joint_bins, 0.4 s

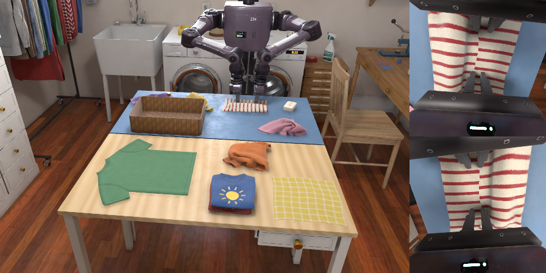R joints 81 22 -99 95 -74 -7 71, 441 -30 15, -1 9 -100, 100 0 -1, 14. L joints 94 26 -116 101 -61 0 74, 443 74 16, 0 -8 -100, -100 -1 0, 12. Torso joints 704. Base. Camera 2268 -43 870, -85 -8 -51, -10 99 0

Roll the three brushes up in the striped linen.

127 129 127 128 131 127 126 42 126 127 127 126 129 127 127 37 128 128 128 128
